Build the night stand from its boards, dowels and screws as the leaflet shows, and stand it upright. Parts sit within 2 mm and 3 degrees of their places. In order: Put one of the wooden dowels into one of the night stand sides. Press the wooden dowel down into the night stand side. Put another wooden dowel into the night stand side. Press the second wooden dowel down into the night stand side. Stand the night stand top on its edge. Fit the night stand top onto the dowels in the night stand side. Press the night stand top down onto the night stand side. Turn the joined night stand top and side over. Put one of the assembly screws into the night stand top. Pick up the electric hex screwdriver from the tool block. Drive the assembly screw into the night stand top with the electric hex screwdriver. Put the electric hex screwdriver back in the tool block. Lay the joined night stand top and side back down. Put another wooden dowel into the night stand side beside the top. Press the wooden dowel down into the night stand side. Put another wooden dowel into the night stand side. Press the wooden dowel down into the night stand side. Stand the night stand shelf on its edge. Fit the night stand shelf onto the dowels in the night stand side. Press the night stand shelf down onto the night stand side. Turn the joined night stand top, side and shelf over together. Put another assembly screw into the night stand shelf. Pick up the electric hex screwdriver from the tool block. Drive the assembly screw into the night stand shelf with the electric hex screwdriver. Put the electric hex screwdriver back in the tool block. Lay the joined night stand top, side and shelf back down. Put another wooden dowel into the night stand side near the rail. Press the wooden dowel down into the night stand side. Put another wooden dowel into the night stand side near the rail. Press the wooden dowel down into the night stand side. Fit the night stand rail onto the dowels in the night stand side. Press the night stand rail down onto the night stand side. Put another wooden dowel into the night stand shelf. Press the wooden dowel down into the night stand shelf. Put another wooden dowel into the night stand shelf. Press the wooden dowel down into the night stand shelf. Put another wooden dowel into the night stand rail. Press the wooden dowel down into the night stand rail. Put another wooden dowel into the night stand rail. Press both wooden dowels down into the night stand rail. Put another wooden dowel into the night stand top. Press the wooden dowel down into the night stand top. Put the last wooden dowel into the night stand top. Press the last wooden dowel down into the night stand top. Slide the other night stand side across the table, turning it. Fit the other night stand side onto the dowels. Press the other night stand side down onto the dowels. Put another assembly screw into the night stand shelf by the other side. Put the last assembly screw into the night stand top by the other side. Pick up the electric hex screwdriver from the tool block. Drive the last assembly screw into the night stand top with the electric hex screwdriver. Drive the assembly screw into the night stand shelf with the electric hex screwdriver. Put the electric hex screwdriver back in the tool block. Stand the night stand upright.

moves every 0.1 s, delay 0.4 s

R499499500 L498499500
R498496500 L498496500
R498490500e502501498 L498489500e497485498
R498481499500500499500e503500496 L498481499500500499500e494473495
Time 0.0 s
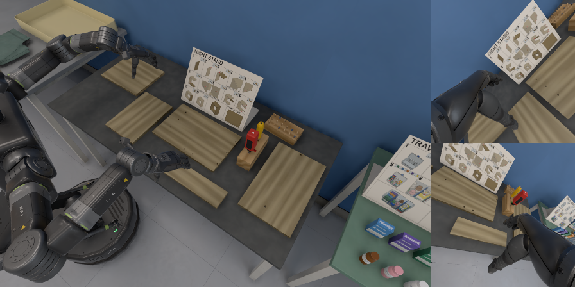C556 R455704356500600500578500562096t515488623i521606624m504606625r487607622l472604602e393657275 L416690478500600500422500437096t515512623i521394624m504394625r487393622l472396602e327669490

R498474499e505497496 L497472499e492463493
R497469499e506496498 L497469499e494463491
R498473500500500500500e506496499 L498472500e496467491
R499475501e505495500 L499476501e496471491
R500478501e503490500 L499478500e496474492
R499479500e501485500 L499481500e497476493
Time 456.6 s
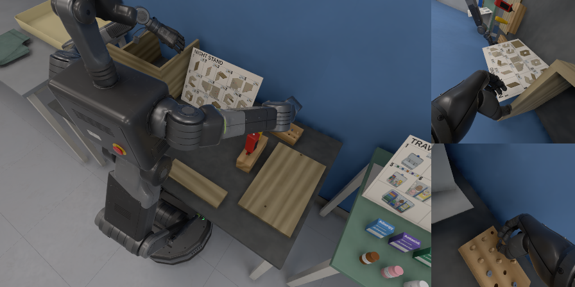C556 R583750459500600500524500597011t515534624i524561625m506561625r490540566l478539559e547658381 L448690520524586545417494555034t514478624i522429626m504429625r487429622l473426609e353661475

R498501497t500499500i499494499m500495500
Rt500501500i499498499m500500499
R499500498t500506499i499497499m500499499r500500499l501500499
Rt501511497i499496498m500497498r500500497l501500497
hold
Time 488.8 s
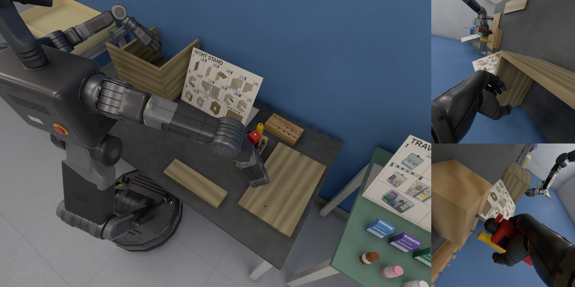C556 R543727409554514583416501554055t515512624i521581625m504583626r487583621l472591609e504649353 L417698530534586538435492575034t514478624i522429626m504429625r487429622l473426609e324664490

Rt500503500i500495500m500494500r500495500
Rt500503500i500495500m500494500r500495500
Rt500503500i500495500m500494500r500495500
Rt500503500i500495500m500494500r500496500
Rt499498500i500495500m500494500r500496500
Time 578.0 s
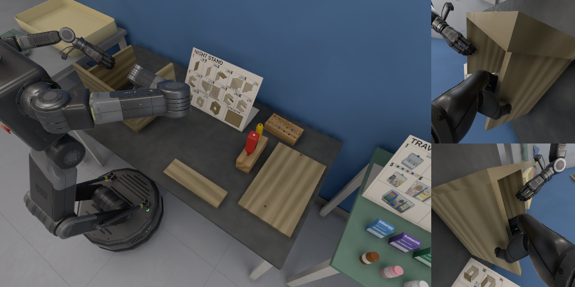C556 R415710476537581546415509552032t515523624i521570625m504570625r488571622l472573609e465643385 L351720528538581546431491572032t515477624i521430625m504429626r487429622l472428609e253667487

R501500499
hold
hold
hold
Rt500505500i500495500m500495500r500495500l501495500 Lt500495500i500505500m500506500r500506500l500505500
hold
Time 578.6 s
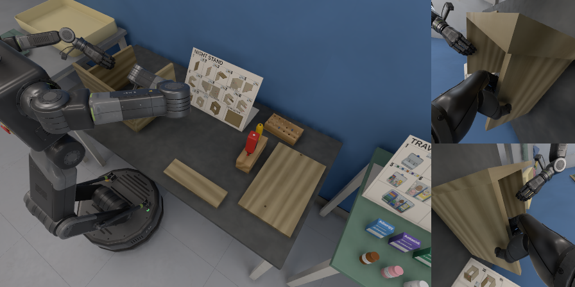C556 R415710476537581547415509552032t515523624i521570625m504570625r488571622l472573609e465643385 L351720528538580546431491572032t515477624i521430625m504429626r487429622l472428609e253667487

Rt500505500i500495500m500495500r500495500l500495500 Lt500495500i500505500m500506500r500506500l500505500
Rt500505500i500495500m500495500r500495500l500495500 Lt500496500i500505500m500506500r500506500l500506500
Rt500504500i500495500m500495500r500495500l500495500 Lt500496500i500505500m500506500r500506500l500506500
Rt500504500i500495500m500495500r500495500l500495500 Lt500496500i500505500m500506500r500506499l501506500
Rt500505500i500495500m500495500r500495500l500495500 Lt500501500i500505500m500506500r500506499l501506500
Rt500500499i499500500m500495500r500495500l500495500 Lt500501500i500501500m500506500r500506500l500506500
Rt500502499i500498499m500500499r500494500l500495500 Lt501493499i500503499m500502499l500505500
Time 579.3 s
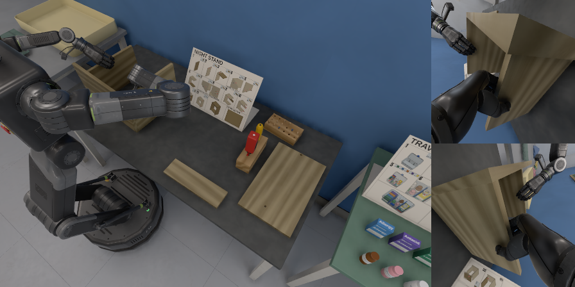C556 R415710476537581547415509552019t515529624i521564625m504564625r488565622l472566609e465643385 L351720528538580546431491572019t515471624i521436625m504437626r487437622l472434610e253667487

Rt501512496i499492497m500498498 Lt502481494i499508497m500503497
Rt502523492i500487496m500495497l500498500 Lt503472489i499513495m500506496r501504498
Rt503529488i499484494m500492496r500495498 Lt503471488i499515494m500508496r501505498
Rt503528489m500493497 Lr501506497l500501500
Rr501494497 Lm501509496
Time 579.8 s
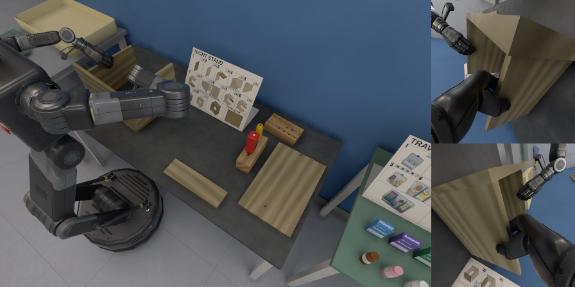C556 R415710476537581547415509552014t515531624i521562626m504559626r488557622l472558609e465643385 L351720528538580546431491572014t515470625i521440626m504443627r487445622l472444610e253667487

hold
Lr501505498
Rr500495498
hold
hold
R500499499500500500500 L500498498
R500498498
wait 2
R502499503t502527489r501494497 L501498502500499500500
R505498508500499500500 L503498506500498500500
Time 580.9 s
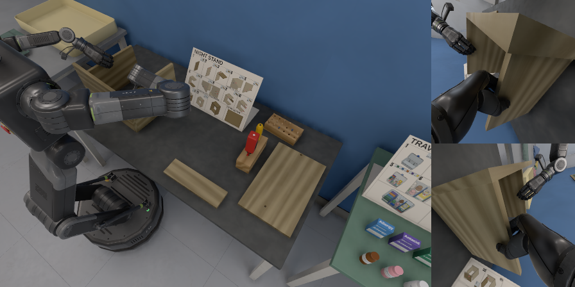C556 R415710476537581546415509552010t515534624i521560625m504558625r487555622l472556609e465643385 L351720528538580546431491572010t515467624i521441625m504443625r488445622l473446610e253667487

R508498515 L506498512500497500500t501473489m500508496
R511498520501498500500 L509498518500497500500
R513498523501497500500e496486515 L511498522500496500500
R514498524e495483517 L511498523
R514498524501498500500 L512498523501496499500
R514498524501498500500t500526489r501495498 L513497524
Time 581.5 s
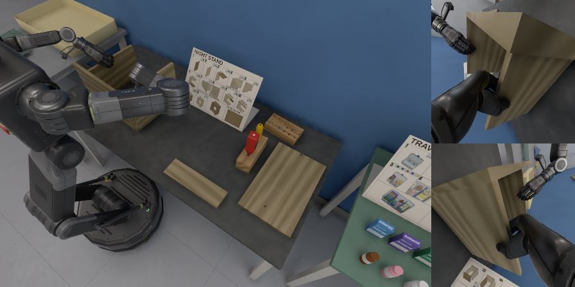C556 R416710478536581546414509551010t516534624i521560625m504558625r487555622l472556609e465641387 L351720530537581546430491571010t516467624i521441625m504443625r488445622l473446610e255667487

R516498525500498500500 L516497526
R518498528 L518497528
R521498531501499500500e490493519 L520497529
R522498531e493508512 L520497528500499500500
R523498531 L520497527
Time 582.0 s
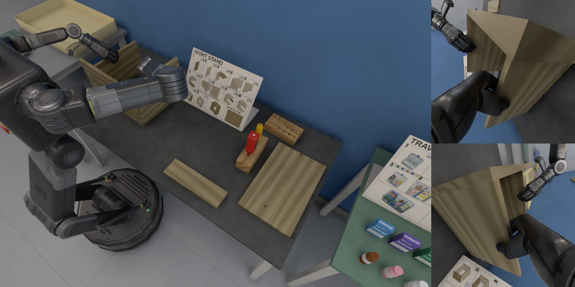C556 R422710488534581548412509547010t516534624i521561625m504558625r487555621l472556609e463634395 L356720540535581548427491568010t515467624i521441625m504443625r488445622l473446610e262670490

R523498530 L520497526
R522498531 L520498526
R522498531 L519497526
R522497531t499526489i500484494 L519497526
R521497529 L519497525
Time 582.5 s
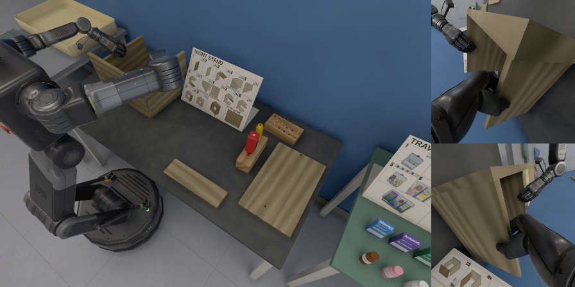C556 R431710502533581548412509546010t516534624i521561625m504558625r487555622l472556609e458633403 L365720552534581548427491567010t515467624i521441625m504443625r488445622l473446610e277672495

R517498523 L516497520
R512498516 L512497514
R507498509
L503497502
hold
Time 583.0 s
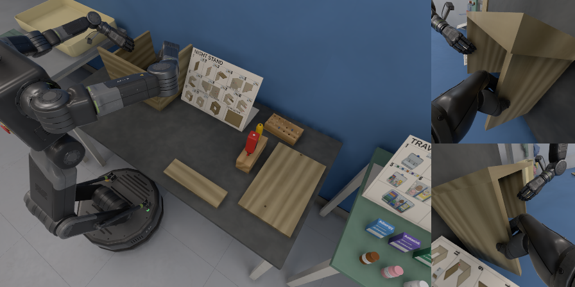C556 R441710516533581548411509546010t516534624i522561625m504558625r487555622l472556609e452645411 L373720565534581548427491567010t516467624i521441625m504443625r488445622l473446610e295670500

Lt500473489m501508497r500506497
hold
Rt498526489i498484494
hold
hold
hold
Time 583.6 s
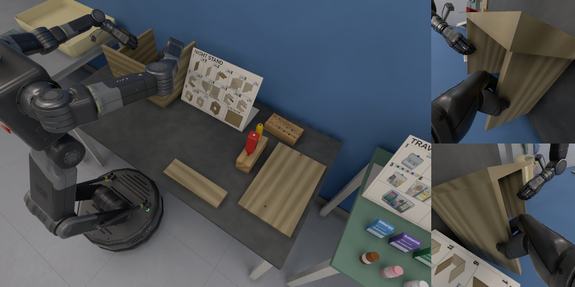C556 R445710521533581549412509546010t516534624i522560625m504558625r487555622l472556609e449647414 L376720569534581548426491567010t516467624i521441625m504443625r487446622l473446610e302667501

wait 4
R498496496502500499500 L499496496502500499500t499473489
R496494493504500497500e508491493 L497494493504500497500
R493490488506500496500 L494490489506500496500
R489486483508500495500t498526489r501493497 L490486485508500494500
R487483479509501494500 L488483482509500493500e460509491
R485482477510501493500e512466488 L487482480510499493500e460507490
R486485478509500494500 L488484481509500494500e466505490
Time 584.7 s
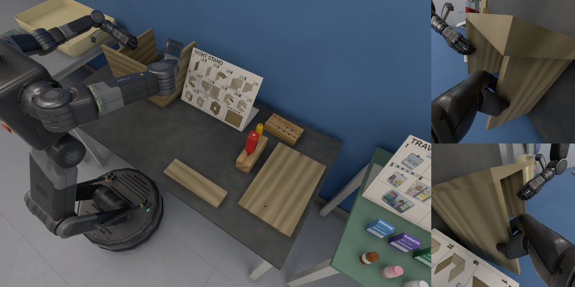C556 R444710520535579551412510546010t515534624i521560625m504558625r487555622l472556609e450646413 L376720569536579551426490567010t515467624i521441625m504443626r487446622l473446610e299668500

R487489481508499496500 L490487484507500495500e474504491
R489492484507500497500 L493489487506500495500e480503492
R490492485506500497500 L493490488506500495500e481502492
R488492482507500495500 L491490485508500495500e477503490
R484492476510500493500 L487489480510500493500t498473489e470503486
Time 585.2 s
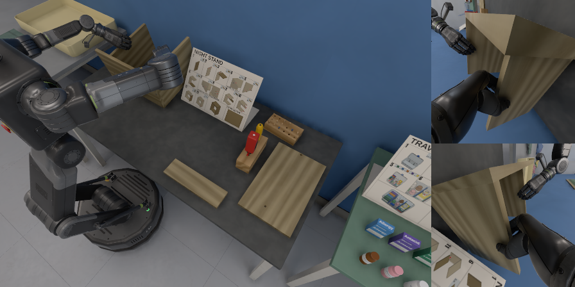C556 R438704512543567561413512548010t515534624i521560625m504558625r487555622l472556609e457633406 L371713561543567561425488565010t515467624i521441625m504443626r487446621l473446610e280673496

R481493471511500492500 L484488475511500493500e466501483
R480494468509500494500 L483489472508500494500e467497483
R481496470506500496500 L484491474506500496500e472495486
R484499474504500497500 L487494477504500497500e477494489
R487500479503500498500 L490496481503500498500e481494491
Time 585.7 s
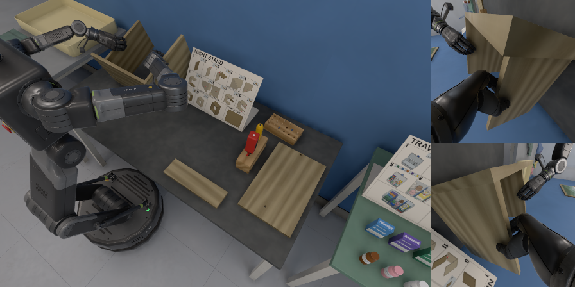C556 R433701504547555569414513549010t515534624i521560625m504558625r487555622l472556609e462646394 L366710555548555569424487564010t515467624i521441625m504443626r487446621l473446610e268674491

R490501483 L492497485e486494493
R493501488501500500500 L495498489501500499500e491496496
R497502492 L497499493e495498498
Le499500500
hold
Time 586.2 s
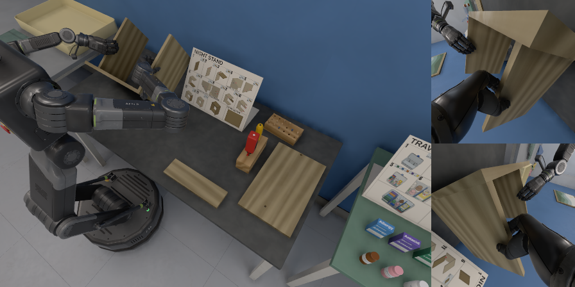C556 R425699493551545574415514550010t514534624i521560625m504558625r487555622l472556609e462658382 L360706545551545573423486562010t515467624i520441625m504443626r487446621l473446610e254672484

hold
hold
Lt497472488r501504498
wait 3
R496502492 L497498493
R492502486 L493498487
R486503477m500495498 L487498479
R482504471 L484498474
R479507466 L481500470
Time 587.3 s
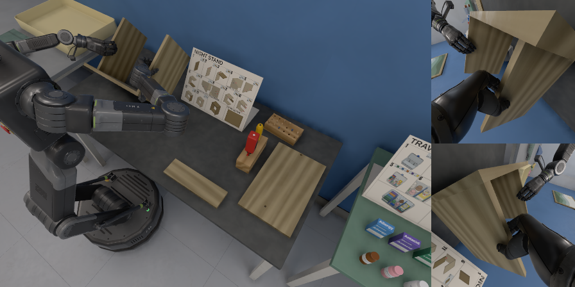C556 R423699491551544574415513550010t514534624i521560625m504558625r487555622l472556609e462660380 L358706543551544574423486562010t515468624i520441625m504443626r487446621l473446610e252671483

R478509465 L480502468
R478511465 L480504468
R479513466 L480505469
R479515467 L481507470t500472488i500513495r501503499
R480517468 L482509471
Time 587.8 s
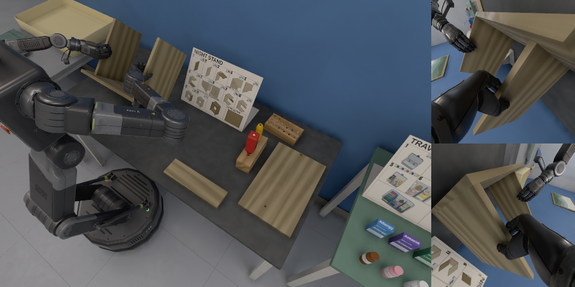C556 R416700481551544574415513550010t513534624i521560625m503558625r487555622l472556609e462664374 L352706534551544574423486562010t513468624i520441625m504443625r487446621l473446610e243665479

R481520469 L482512471e486492483
R481522470 L483514472e485505475
R483523472 L484515474e486514469
R484523475 L485515477e488517467
R486522479t501526489 L487515481e491520466
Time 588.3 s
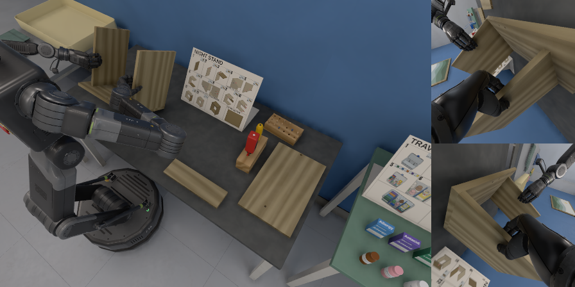C556 R405705465551544574415513550010t513534624i521560625m503558625r487555622l472556609e458673365 L342709520551544573423486562011t513468624i521441625m504444625r487446621l473446610e234652475

R488521482 L489514483t501472489e493520467
R490519485 L491513486e496519470
R492518487 L492512488e498516473
R494515490 L494511491e500513478
R495513492 L495509493e501511482
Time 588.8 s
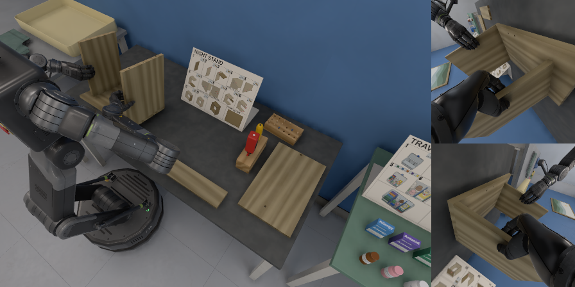C556 R396716452551544574415514550010t513533624i521560625m503558625r487555622l472556609e452681356 L333718507551545573423487562011t514468624i521441625m504443625r488446621l473446610e227658460

R496510494 L497506495e501508487
R498507496 L498504497e501505492
R500504499 L501502500e501503497
R502503502 L502502502e503502503
R506503507 L505501507e504501511
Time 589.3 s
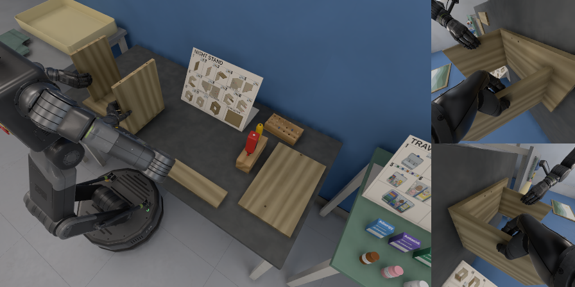C556 R392725445551545574415514550010t514533624i521560625m504558625r487555621l472556609e448685350 L329724501551544573423486562010t515467624i521441625m504443625r488446621l473446610e226666447

R510503513 L509501513e505500518
R515503519 L514501520e508502525
R517503522 L516501523e510502527
R517503523 L516501523e511503525
R516502521t502527489m501496499 L515501520e511503522
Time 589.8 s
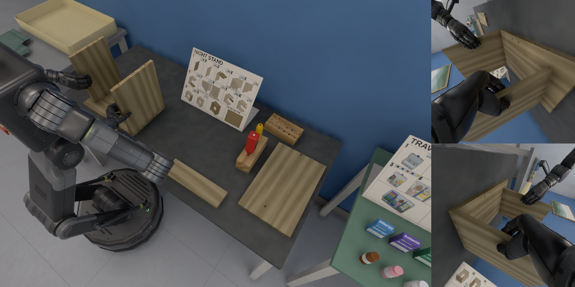C556 R391726445551544574415513550010t514533624i521559625m503558624r487555621l472556609e447686350 L329725501551544574423486562010t515468624i521441625m504443625r488446621l473446610e226668445

R514502517 L512501516e510504516
R511503513 L509501512e507502512
R507503508 L505501507
L503501504
hold
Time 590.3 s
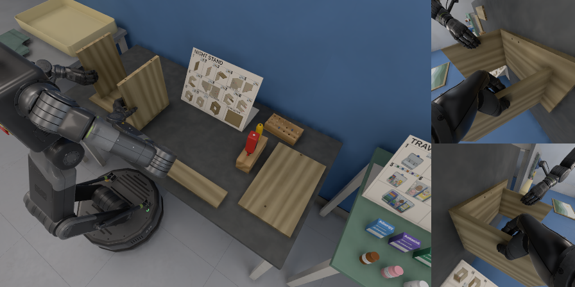C556 R397726454551544574415513550010t513533624i521560625m504558625r487555621l472556609e450684356 L335726510551544574423486562010t514468624i521441625m504443625r488446621l473446610e231669457

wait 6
R502501501 L502499501
R501499500 L502497500
L502497500
L502497500t501472489i499514495m500508496r500502499
hold
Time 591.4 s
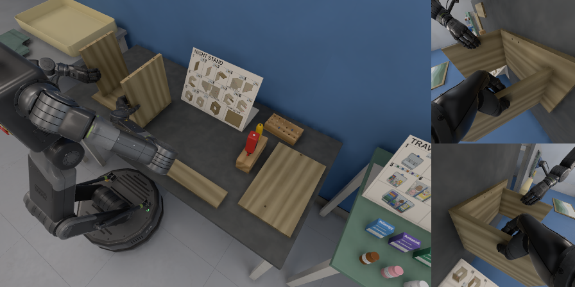C556 R400726457551544574415513550010t514533624i521560625m504558625r487555621l472556609e451683357 L337726513551544574423486562010t514468624i521441625m504443625r488446621l473446610e233670460

hold
B500498500
B500492500
B501483500
B501473500
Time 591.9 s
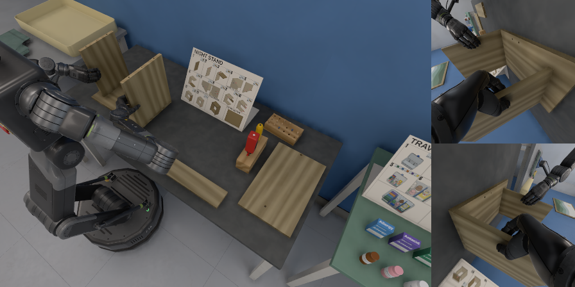C556 R400726457551545574415514550011t514533624i521560625m504558625r487555621l472556609e451683357 L337725513551545573423486562010t515468624i521441625m504443625r487445621l473446610e232668460

B501464500
R504500496 B501456500
Rt502526490m500494498 B501449500
B501444500
B501439500
